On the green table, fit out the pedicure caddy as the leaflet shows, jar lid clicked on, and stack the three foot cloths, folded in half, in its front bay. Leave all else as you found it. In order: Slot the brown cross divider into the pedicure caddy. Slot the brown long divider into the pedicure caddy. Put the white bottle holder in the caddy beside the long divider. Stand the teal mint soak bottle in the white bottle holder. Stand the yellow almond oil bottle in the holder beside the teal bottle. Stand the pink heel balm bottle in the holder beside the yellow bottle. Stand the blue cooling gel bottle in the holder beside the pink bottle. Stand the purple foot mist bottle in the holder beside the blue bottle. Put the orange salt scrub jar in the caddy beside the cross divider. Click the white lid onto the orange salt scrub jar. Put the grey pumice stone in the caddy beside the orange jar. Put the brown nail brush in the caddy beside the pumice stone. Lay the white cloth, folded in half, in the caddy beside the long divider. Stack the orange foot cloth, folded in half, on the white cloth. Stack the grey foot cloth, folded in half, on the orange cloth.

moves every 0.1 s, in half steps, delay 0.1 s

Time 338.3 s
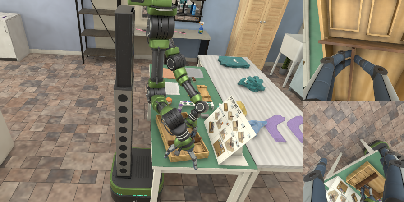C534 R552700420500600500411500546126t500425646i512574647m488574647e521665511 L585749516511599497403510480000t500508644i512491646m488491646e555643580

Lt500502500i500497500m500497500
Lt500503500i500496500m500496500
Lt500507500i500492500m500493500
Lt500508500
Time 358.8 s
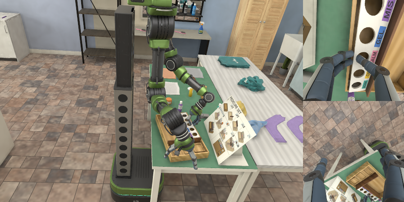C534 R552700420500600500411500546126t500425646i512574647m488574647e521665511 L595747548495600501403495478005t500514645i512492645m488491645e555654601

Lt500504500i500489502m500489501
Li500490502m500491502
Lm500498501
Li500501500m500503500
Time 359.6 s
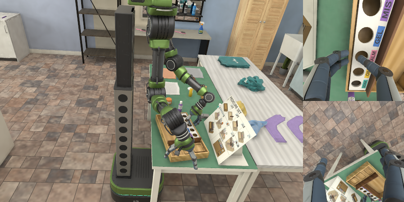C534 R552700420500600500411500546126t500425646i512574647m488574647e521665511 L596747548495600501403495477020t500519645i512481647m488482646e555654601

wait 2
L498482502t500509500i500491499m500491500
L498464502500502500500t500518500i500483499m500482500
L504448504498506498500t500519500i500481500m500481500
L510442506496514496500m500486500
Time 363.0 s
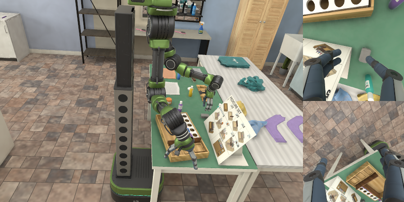C534 R552700420500600500411500546126t500425646i512574647m488574647e521665510 L625731582491598481496519598059t500539645i512462647m488462647e554658613

L537474539502550496500
L539474537502550496500
L543474533502550494500
L547474530502548494500
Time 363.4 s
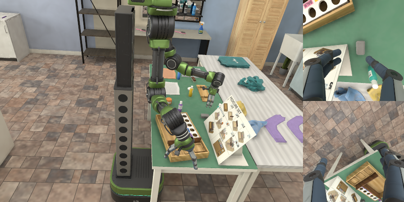C534 R552700420500600500411500546126t500425646i512574647m488574647e521665510 L630727588487598485523518596059t500539645i512462647m488462647e555657614

L551476528502548492500
L551476526502548490500
L553478524502550488500
L553480522502550488500
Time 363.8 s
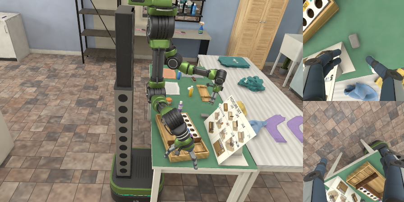C534 R552700420500600500411500546126t500425646i512574647m488574647e521665510 L639724592487599489549516586059t500539645i512462647m488462647e557657615

L553482520502550488500
L553486518502548488500
L551490518502548488500
L549494518504548488500
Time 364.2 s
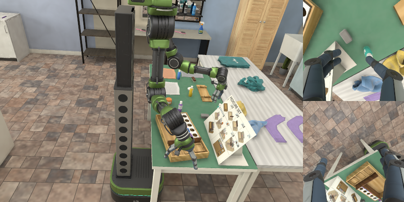C534 R552700420500600500411500546126t500425646i512574647m488574647e521665510 L647721595490599493571512569059t500539645i512462647m488462647e559656616

L547500518504548488500
L543508519504548488500
L535516519504548488500
L527526517504546488500
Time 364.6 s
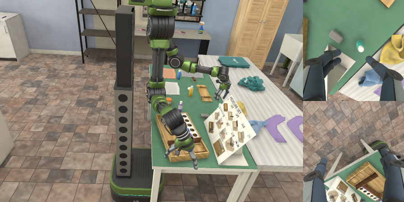C534 R552700420500600500411500546126t500425646i512574647m488574647e521665510 L655721598495600497587506548059t500539645i512462647m488462647e561655617

L519542515502540492500
L510558514502532494500
L504568510502522496500
L500574506
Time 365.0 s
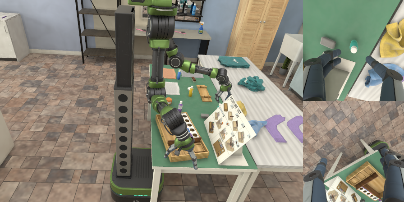C534 R552700420500600500411500546126t500425646i512574647m488574647e521665510 L660727600499600499596501527059t500539645i512462647m488462647e561655619

L498570504
L498562502
L498550502
L498542502
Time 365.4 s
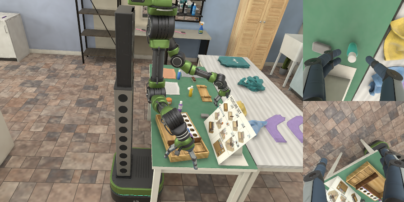C534 R552700420500600500411500546126t500425646i512574647m488574647e521665510 L660738601500600500598500521059t500539645i512462647m488462647e564654618

L498526502
hold
hold
hold
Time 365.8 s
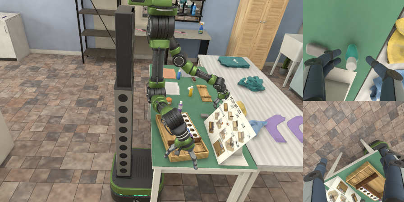C534 R552700420500600500411500546126t500425646i512574647m488574647e521665510 L660744601500600500598500521059t500539645i512462647m488462647e567652618

hold
L496498502t500495500i500505500m500505500
L494498502
L494498502498500500500i500505500m500505500
L494498502t500495500i500505500m500505500
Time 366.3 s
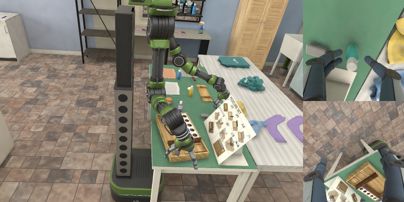C534 R552700420500600500411500546126t500425646i512574647m488574647e521665510 L660744601500600500598500521052t500535645i512466647m488466647e566652618

Lt500496500i500505500m500505500
L496498502t500496500i500505500m500505500
Lt500496500i500505500m500505500
Lt500496500i500505500m500505500
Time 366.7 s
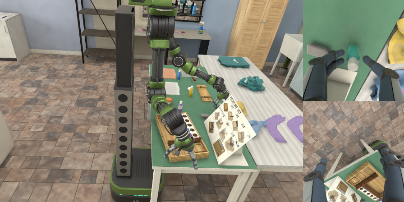C534 R552700420500600500411500546126t500425646i512574647m488574647e521665510 L659744601500600500598500521043t500531645i512471647m488471647e566653618

Lt500496500i500505500m500505500
Lt500496500i500505500m500505500
Lt500496500i500505500m500505500
Lt500496500i500505500m500505500
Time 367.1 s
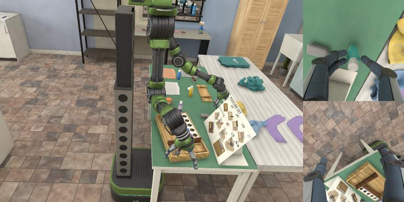C534 R552700420500600500411500546126t500425646i512574647m488574647e521665510 L659744601500600500598500521033t500526645i512477647m488476647e566653618

Lt500496500i500505500m500505500
Lt500496500i500505500m500505500
Lt500501500i500501500m500505500
Lt500497499i500503499m500502499
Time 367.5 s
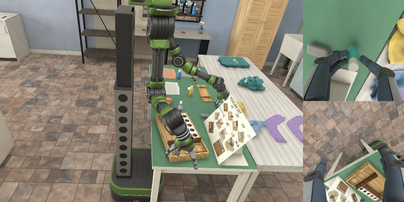C534 R552700420500600500411500546126t500425646i512574647m488574647e521665510 L659744601500600500598500521026t500523646i512480647m488481647e566653618

Lt500492498i500507498m500505498
Lt500487496i500509497m500507497
Lt500491497i500507497m500506498
Lt500491497i500508497m500507498
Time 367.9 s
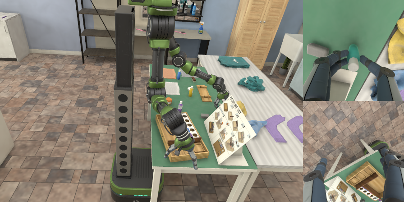C534 R552700420500600500411500546126t500425646i512574647m488574647e521665510 L659744601500600500598500521024t500522645i512481647m488482647e566653618

L498490502
L498474502i500509498
L494454498500498500500t500491497
L488436492t500490497i500509497m500508497
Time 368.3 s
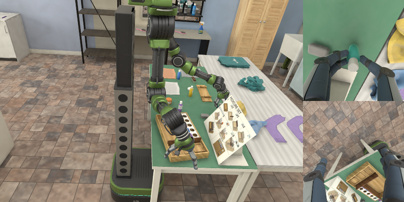C534 R552700420500600500411500546126t500425646i512574647m488574647e521665510 L659742601500600500598500521024t500522645i512481647m488482647e565653618

L469430483500496500500i500510497
L445434470t500488496i500511496m500509497
L421450459500496500500m500510497
L404468455
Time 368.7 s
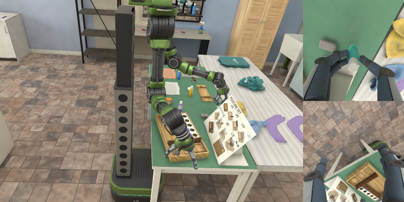C534 R552700420500600500411500546126t500425646i512574647m488574647e521665510 L654732598500600500597500523024t500522645i512481647m488482646e558657619

L394482454
L390492454
L388494454
L390492454
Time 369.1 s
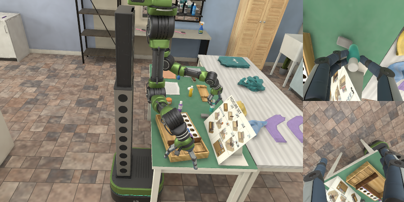C534 R552700420500600500411500546126t500425646i512574647m488574647e521665510 L638729590501600500597499524023t500522645i512481647m488482646e544662620

L390486454
L390478454
L390470458500502502500
L393464460
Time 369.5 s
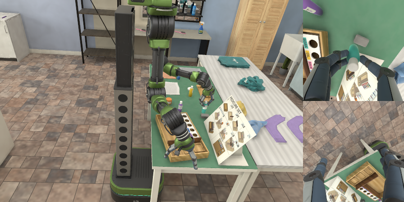C534 R552700420500600500411500546126t500425646i512574647m488574647e521665510 L621726582501600500597499524023t500522645i512481647m488482646e531665623

L393460466
L393460470500502500500
L395468474500504500500
L399482479
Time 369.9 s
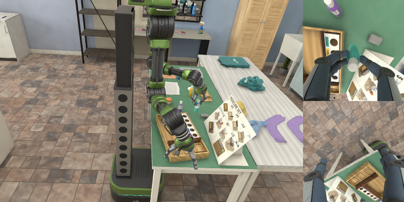C534 R552700420500600500411500546126t500425646i512574647m488574647e521665510 L604720576501600500597499523023t500522645i512481647m488482646e522666628

L407500483500504502500
L418516489498504502500
L434530494
L454540498
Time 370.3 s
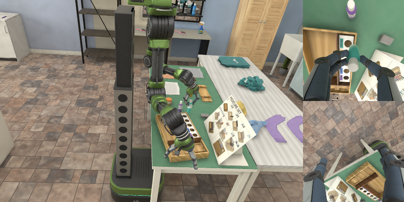C534 R552700420500600500411500546126t500425646i512574647m488574647e521665510 L589720573501600500598499521023t500522645i512481647m488482646e516666634

L472544499500502500500
L486542500
L492532502
L496518502
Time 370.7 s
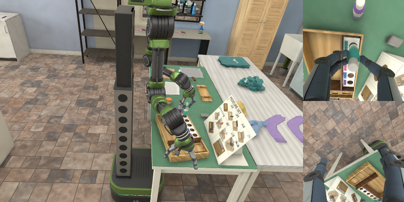C534 R552700420500600500411500546126t500425646i512574647m488574647e521665510 L585727573501600500598499520023t500522645i512481647m488482646e514666637

L498508502
hold
hold
hold
L500502502498500502500
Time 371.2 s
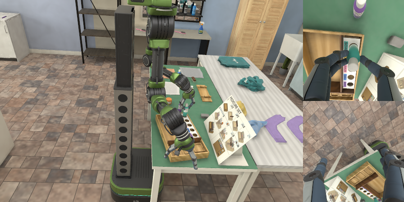C534 R552700420500600500411500546126t500425646i512574647m488574647e521665510 L585729573501600500598499520023t500522645i512481647m488482646e514666637

L500504502
L500508502
L498508502500500502500
L498510502
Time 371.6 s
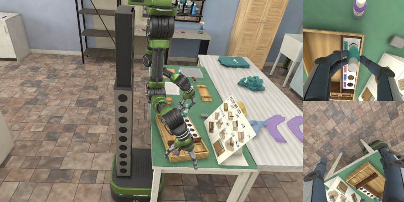C534 R552700420500600500411500546126t500425646i512574647m488574647e521665510 L585730573499600500598501520023t500522645i512481647m488482646e514666637

L498510502
L498512502
L498510502
hold
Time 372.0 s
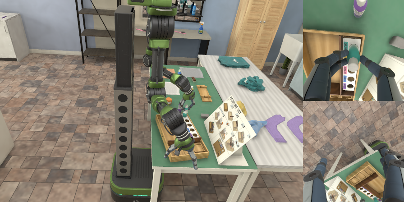C534 R552700420500600500411500546126t500425646i512574647m488574647e521665510 L585732573499600500598501520023t500522645i512481647m488482646e515666636

hold
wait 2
L498506502
L498514502
L498522502
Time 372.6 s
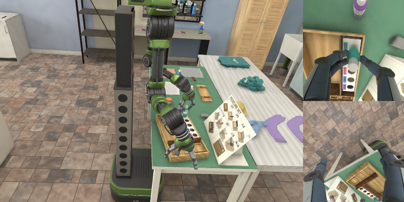C534 R552700420500600500411500546126t500425646i512574647m488574647e521665510 L585733573499600500598501520023t500522645i512481647m488482646e515666636

L498528502
L498530502
L498530502
L498528502
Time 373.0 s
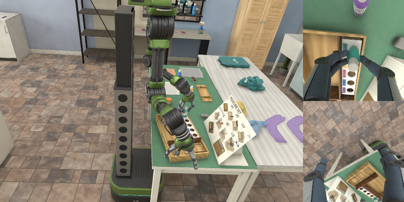C534 R552700420500600500411500546126t500425646i512574647m488574647e521665510 L585737573499600500598501520023t500522645i512481647m488482646e515666636

L498524502
L498516502
hold
hold
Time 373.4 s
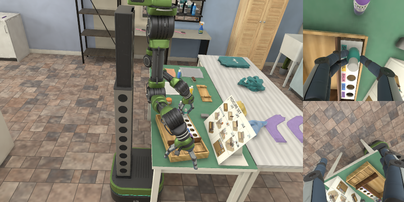C534 R552700420500600500411500546126t500425646i512574647m488574647e521665510 L585741573499600500598501520023t500522645i512481647m488482646e515666635

hold
L498500502
hold
Lt500494498i500506498m500505498
Lt500500501i500500501m500501500
Lt500502500i500498500m500498500
Lt500503500i500497500m500497500
Lt500503500i500496500m500496500
Lt500507500i500491500m500491500
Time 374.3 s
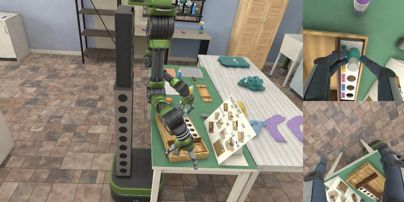C534 R552700420500600500411500546126t500425646i512574647m488574647e521665510 L585741573499600500598501520029t500525645i512479647m488480647e516666635

Li500493500
Lt500503500
hold
hold
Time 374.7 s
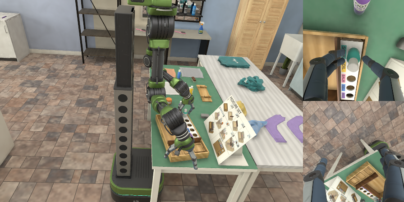C534 R552700420500600500411500546126t500425646i512574647m488574647e521665510 L585741573499600500598501520042t500530645i512471647m488471647e516666635

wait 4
L498484502t500508500i500492499m500492500
L498466502t500509500i500491499m500491500
L498442502
L500426504
